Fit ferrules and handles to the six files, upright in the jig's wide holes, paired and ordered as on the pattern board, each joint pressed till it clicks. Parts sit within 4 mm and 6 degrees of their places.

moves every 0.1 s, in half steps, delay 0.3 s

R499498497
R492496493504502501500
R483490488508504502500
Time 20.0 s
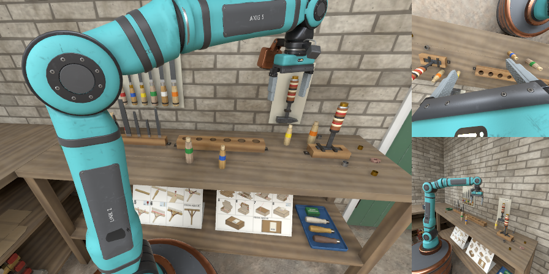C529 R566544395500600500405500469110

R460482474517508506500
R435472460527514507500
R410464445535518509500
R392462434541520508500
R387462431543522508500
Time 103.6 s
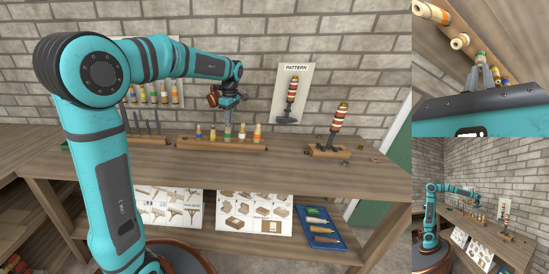C529 R526589445500600500441500419012

R624470459511524514530
R636482456512526516500
R642488454514528514500
R644490453515528513500
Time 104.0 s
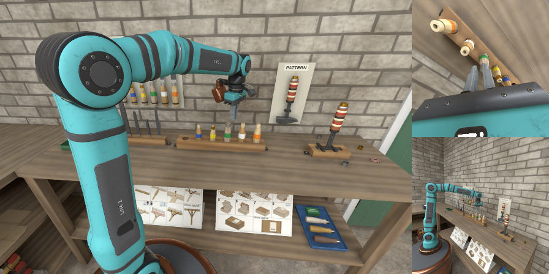C529 R531583443498600502439500421012

R646492452515528513500
R647492452516526512500
R647494454516526512500
R646492454517526511500
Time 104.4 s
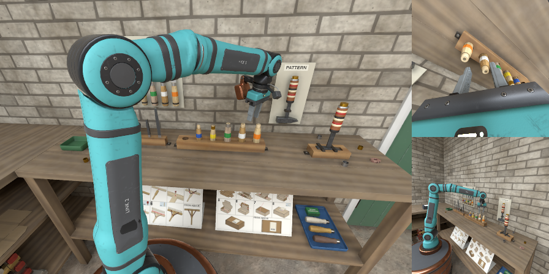C529 R554580436490599511427500431042

R647492454517528511500
R647492452517528510500
R648492454518528509500
R647492454518528509500
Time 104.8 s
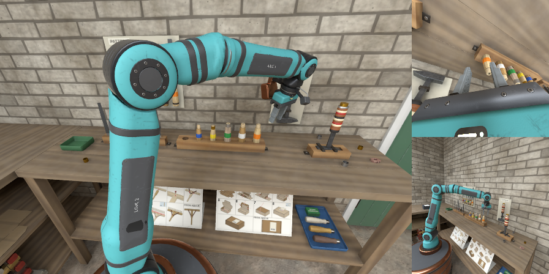C529 R577580430485597521419500442042

R647492454518526508500
R647492454519526507500
R649492455519526507500
R650498455519528506500
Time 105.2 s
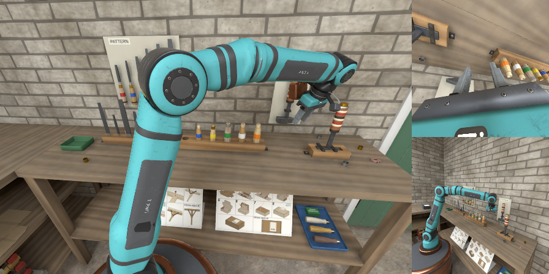C529 R599579423483593532411500455042

R648506455521530506500
R642528456522530503500
R629552460522528503500
R606586468516522502500
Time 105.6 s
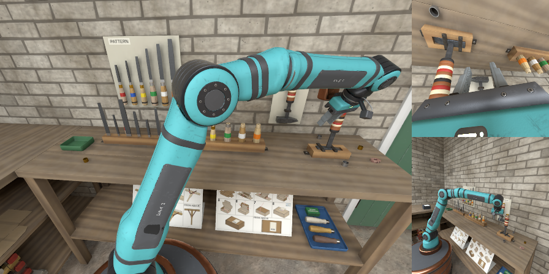C529 R622578417485589543406500467042

R579612475
R550630483
R526632490
R509610495
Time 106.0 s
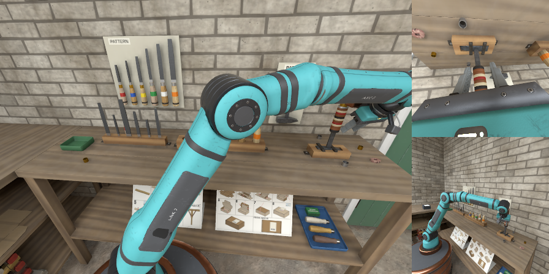C529 R643584411490583554402500481042

R503582496
R500548498
hold
R498508498
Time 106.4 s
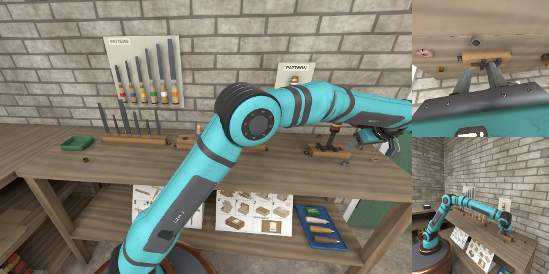C529 R649604409491582556401500484042

hold
hold
hold
R498508498
